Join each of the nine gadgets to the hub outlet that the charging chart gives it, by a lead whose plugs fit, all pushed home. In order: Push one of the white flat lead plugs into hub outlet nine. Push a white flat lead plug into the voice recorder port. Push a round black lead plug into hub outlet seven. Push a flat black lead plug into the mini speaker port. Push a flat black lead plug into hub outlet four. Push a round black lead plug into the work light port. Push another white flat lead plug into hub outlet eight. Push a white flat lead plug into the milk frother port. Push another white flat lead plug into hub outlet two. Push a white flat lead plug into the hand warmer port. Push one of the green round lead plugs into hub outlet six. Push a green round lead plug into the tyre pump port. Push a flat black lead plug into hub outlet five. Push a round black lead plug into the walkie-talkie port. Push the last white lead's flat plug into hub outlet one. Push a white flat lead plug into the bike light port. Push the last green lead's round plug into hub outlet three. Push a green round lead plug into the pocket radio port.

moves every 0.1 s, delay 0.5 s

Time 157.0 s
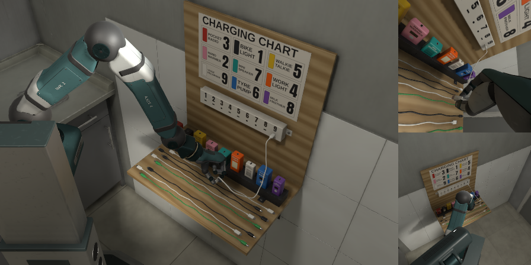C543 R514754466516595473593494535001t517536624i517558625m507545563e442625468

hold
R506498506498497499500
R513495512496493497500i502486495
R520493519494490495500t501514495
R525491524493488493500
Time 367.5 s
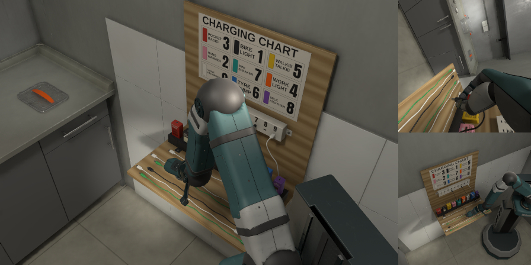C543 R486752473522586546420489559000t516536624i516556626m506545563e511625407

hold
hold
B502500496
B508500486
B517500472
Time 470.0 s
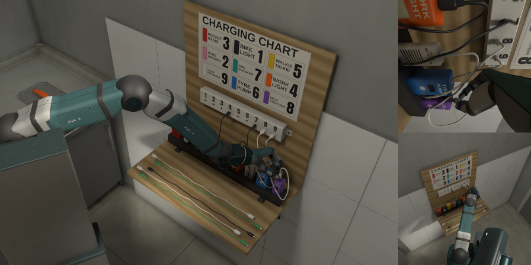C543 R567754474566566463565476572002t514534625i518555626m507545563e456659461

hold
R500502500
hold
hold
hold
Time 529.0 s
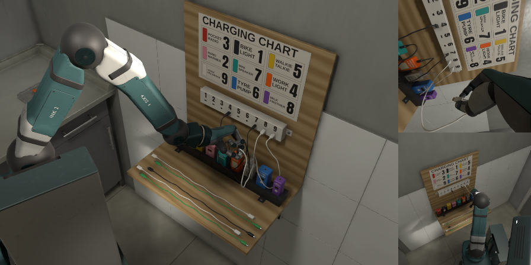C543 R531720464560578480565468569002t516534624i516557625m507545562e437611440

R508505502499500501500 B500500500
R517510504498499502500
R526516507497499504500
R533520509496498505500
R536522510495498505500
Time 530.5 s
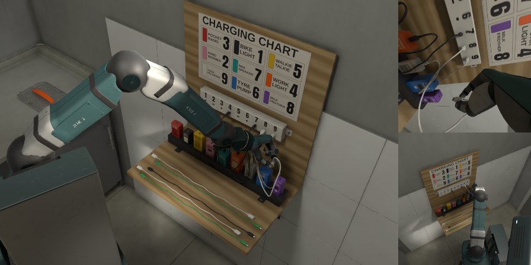C543 R561738471549582472565486574002t516534624i516557625m507545562e459633446

R500502500
hold
hold
hold
hold
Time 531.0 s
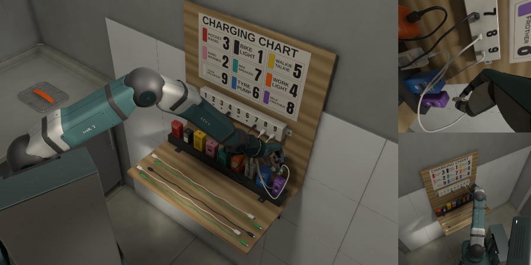C543 R568750473547583470565491576002t516534624i516557625m507545562e466645448

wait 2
R500503500500500501500t502514496i502487495
R501505500t502514495i502486494
R502507500500500502500t502514495
R502507500
R501505500500500501500
R500503500
R500502500
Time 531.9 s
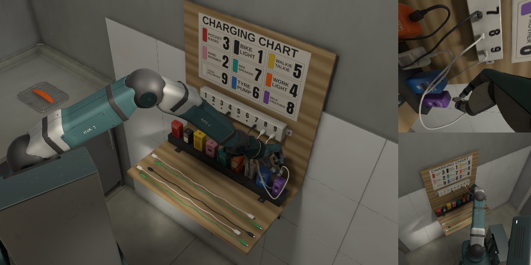C543 R568751473547583470565491576002t516534625i517556626m507545562e466646448

R500502500
R500502500
hold
hold
hold
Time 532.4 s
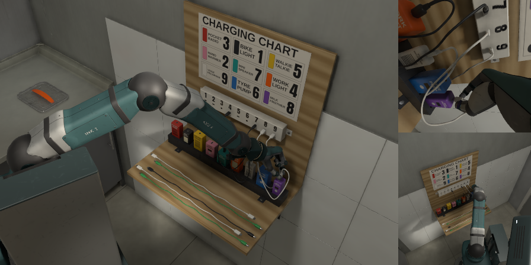C543 R569754473545584470565493576002t516534624i516556625m507545562e468649448

hold
R499501501t503518494i503483493
R499502501t503519493i503482492
Ri503481492
R500503500
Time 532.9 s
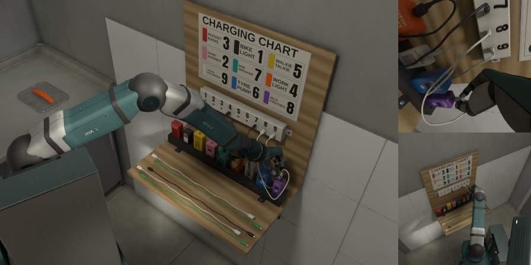C543 R569754473545584470565493576002t516534624i516556625m507545562e468649448

hold
hold
hold
R499503500t505517494i498480491
hold
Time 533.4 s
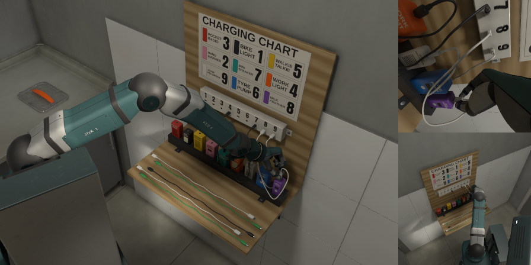C543 R568754474545584470565492576001t515535624i519556625m507545562e468649448

Rt507517494
hold
hold
R500502499t507516495i500481492
hold
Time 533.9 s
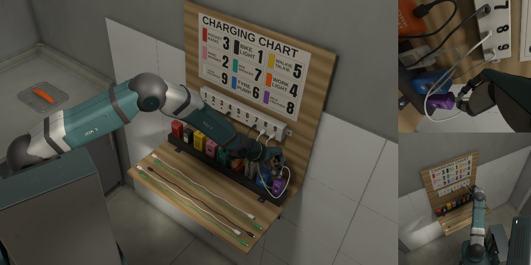C543 R568755474545584470565492576000t514536623i521556626m507545562e468649448

R499502498
Rt507515495i498482492
R499502498
Rt507515495i500483493
Rt504515495i503485494
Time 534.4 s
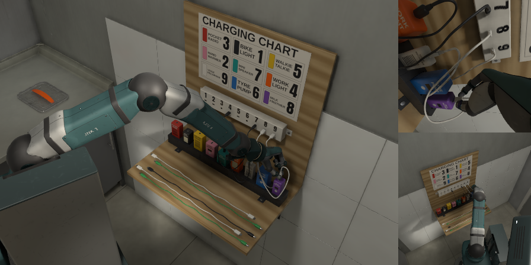C543 R568755474545584470565492576000t515535624i521556626m507545562e468649448

Rt501515495
R500502500
hold
hold
R500502500t501518494i503483493
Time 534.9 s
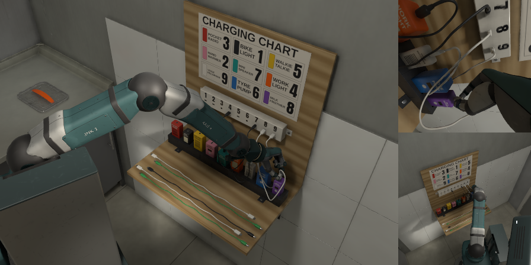C543 R568755473545584470565493576001t520534624i517556625m507545562e468649448

R500503500t501520492i503480491
Rt501521492i503479491
R500504500i501478490
R500505500t504520492i498477489
R500505500
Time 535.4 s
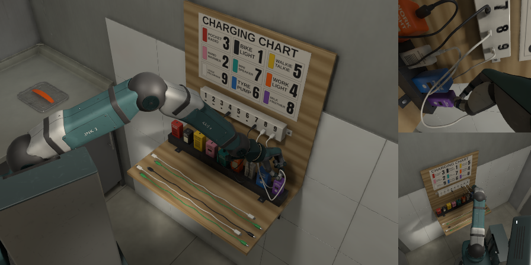C543 R568755473545584470565493576001t519535624i516556625m507545562e468649448

Ri504479490
hold
hold
hold
hold
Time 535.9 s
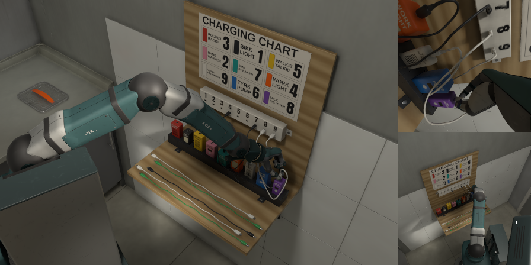C543 R568755473545584470565492576001t517535624i517556625m507545562e468649448

Rt504527489i505473487
R500504499t504528488i506472486
R500505499i506471485
Rt504528487
R500506500
R500507500
hold
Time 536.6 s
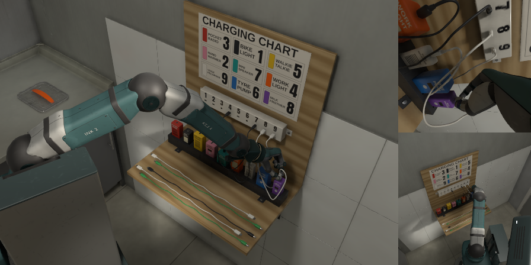C543 R568755473545584470565492576000t517535624i516556625m507545562e468649448

hold
hold
hold
hold
Rt505532484i508466480
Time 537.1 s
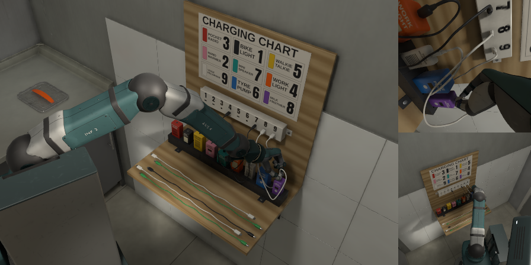C543 R568755473545584470565492576000t517536624i516556625m507545562e468649448

R500507499t505533483i508465479
R500508499t505534483
hold
R500508499
R500509499
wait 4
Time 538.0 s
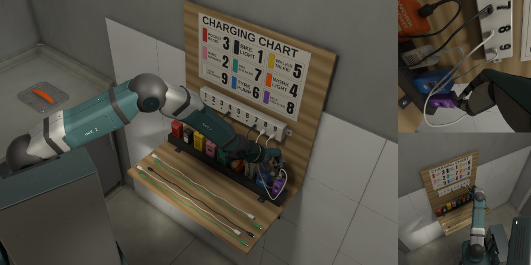C543 R568756473546584470565492576000t516536624i516556625m507545562e468650448

hold
R500508499
hold
R500509499
hold
R500510499
hold
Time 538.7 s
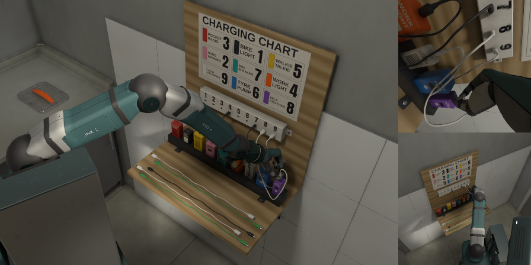C543 R568756473546584470565492576000t516536624i516556625m507545562e468650448

hold
hold
hold
hold
hold
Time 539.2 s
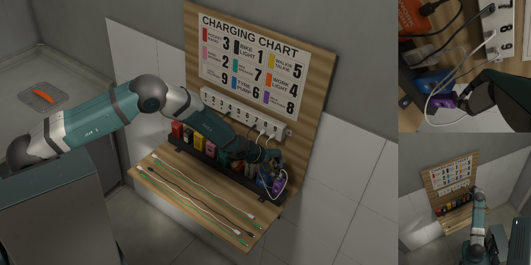C543 R568757473545584470565492576000t516536624i516556625m507545562e468650448

hold
hold
R500503500
R500502500
R500501500
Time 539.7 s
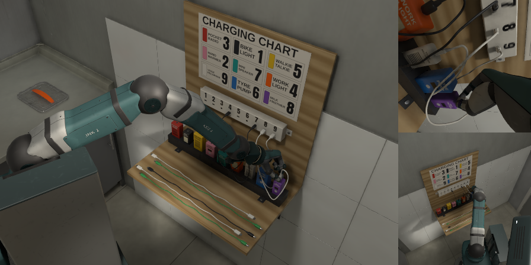C543 R568758473545584470565492576000t515537623i516556625m507545562e469651448

hold
R500501501
hold
R500501500
hold
Rt504526489i506472486
Rt501509497i502490496
Rt500499500i500501500
Rt500497500i500503500
Rt500495500i499504500
Rt501496500
hold
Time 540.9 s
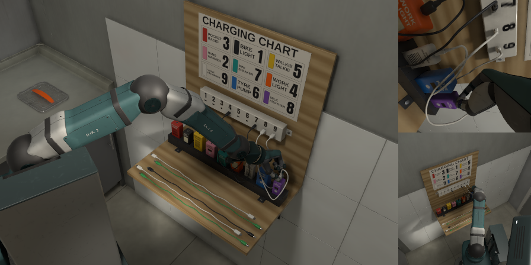C543 R568757473545584470565493576000t516536624i516556625m507545562e468651448

Rm500499503
Ri500501500m500499505
hold
R500499500m500500505
R500495500t500500501m500500505
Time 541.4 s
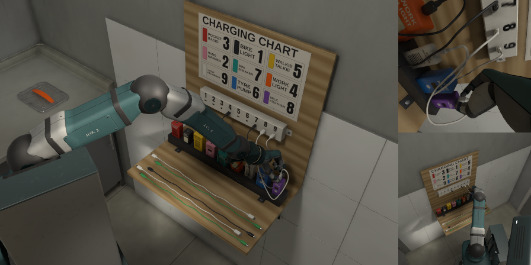C543 R568758473545584470565493576007t515531624i515561625m507545562e468651448

R500492500m499500505
R500490500m499499503
R500489499m500500502
R500489499m500500502
R500490499
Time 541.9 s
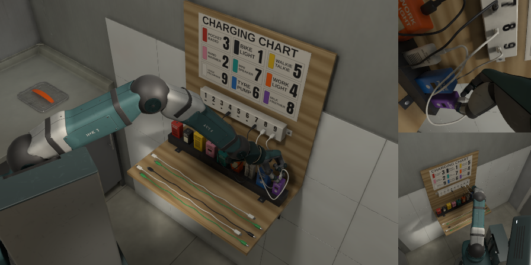C543 R568757473545584470565493576008t516530624i515563625m507544569e468651448

hold
hold
R500500500
hold
hold
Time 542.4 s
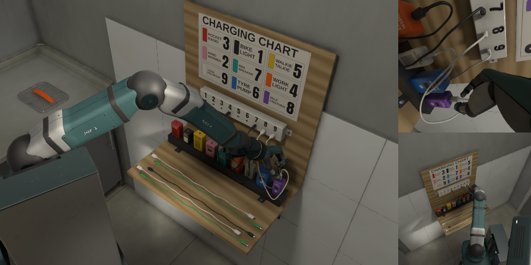C543 R568752473545584470565493576008t516530625i515563625m506543573e467647448

hold
Rt499506500i500495500
R500501501
Rt500506500i501494500
Rt501505499i501495499
Rt501513496i502487496m500500498
Rt500501500i500499500m500500501
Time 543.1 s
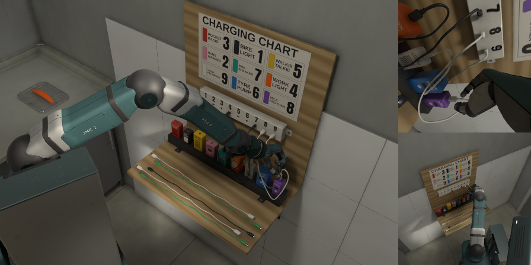C543 R568751473545584470565493576008t516531625i515563625m506543574e467646448

R500500500m500500501
R500501500t500504499i501497499m500501500
R500502500t500508498i501493498m500500497
R500503500t500505498i500495498
Rt500503499i500497499m500500497
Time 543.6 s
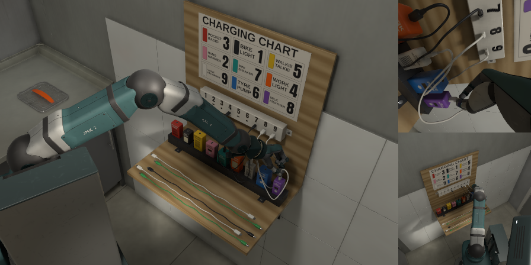C543 R568751473545584470565493576000t516539624i516554625m506543573e467646448

Rm500500497
Rt500502500i500498500
Ri500499500
Rt500501500m500500501
Rt500502499i500498499m500500502
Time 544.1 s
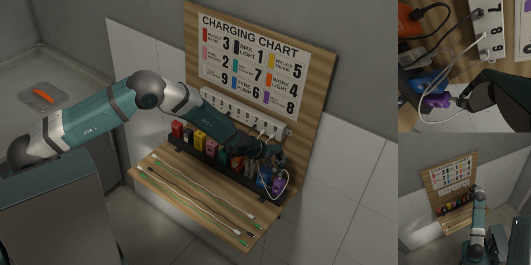C543 R568752473545584470565492576000t515539624i516554625m506544571e467647448

R500502500t501507498i501493498
R500503499t501512495i502487495m500500499
R499504499t502517494i503483493m500500497
R499505499
Rm500500497
Rm500500497
Rm500500497
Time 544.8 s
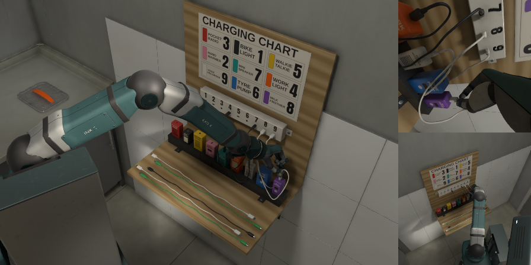C543 R568752473545584470565492576000t515540624i516554625m506543571e467647448

Rm500500497
Rm500501498
R499505500m500501498
hold
hold
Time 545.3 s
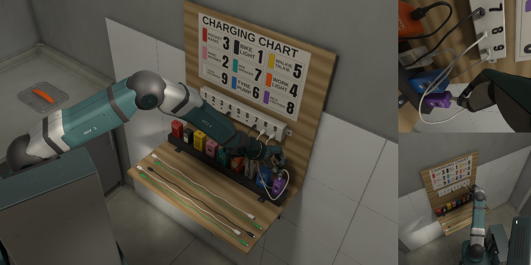C543 R568752473545584470565492576000t515542624i516553625m506544567e467647448

R500506500
R500507500
R499507500
hold
hold
hold
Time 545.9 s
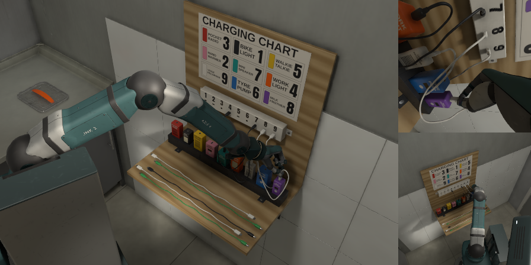C543 R568752473545584470565492576000t515542624i517553625m506545563e467647448

R499507500
hold
hold
hold
R500508500
hold
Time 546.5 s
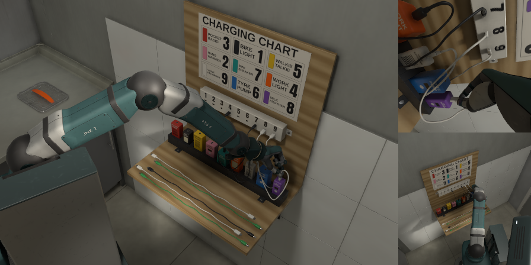C543 R568753473545584470565492576000t515542624i517553625m506545563e467648448

hold
R499506500
R499504500t502508496i502492496m500500502
R500502500t501495499i500504499m500499507
R500500500t500486501i498513501m500499506
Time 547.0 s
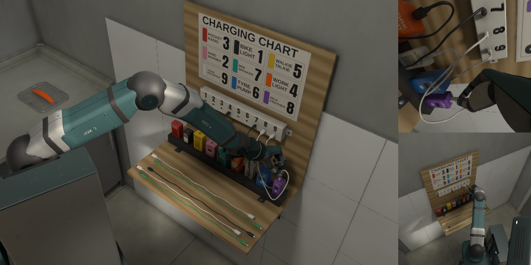C543 R568753473546584470565492576000t515542624i517553625m506545563e467648448

R500498500t500484501i498514501m500499508
R500496501t500488501i498511501
R498495501t500495500i500504500
R497494502
R495490503501500500500m500500501
R493487504
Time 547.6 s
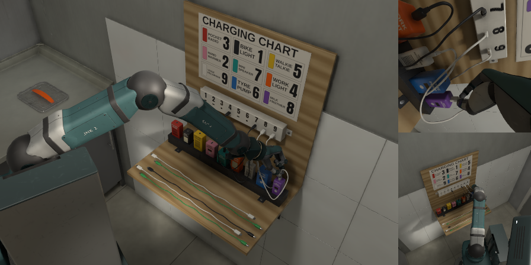C543 R568753473545584470565493576000t515537623i516558624m506544569e467647448

R488482504503501501500
R482479503506504503500
R472476499512510505500
R463474495518516507500
R457473492523520508500
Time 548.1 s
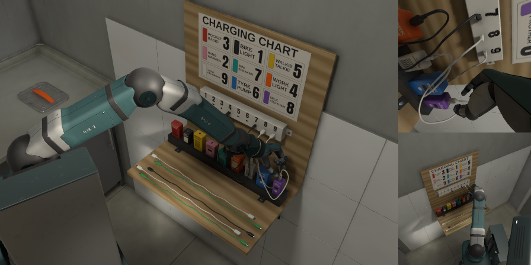C543 R567750474545584470565492576015t515526624i515567625m506543574e466645448

R454474489525523509500
R453475488526524510500
R455476488525523510500
R463481490520519508500
R473487492514514506500
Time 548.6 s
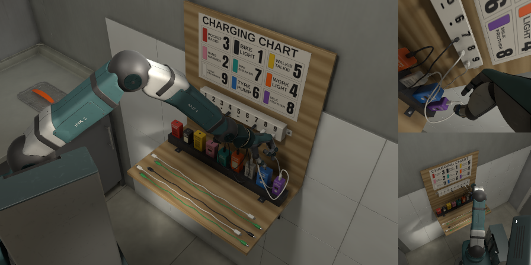C543 R554738475536591480575484564015t515526624i515568625m506543574e457630446

R486493496508508504500
R495498499
hold
hold
B499500501
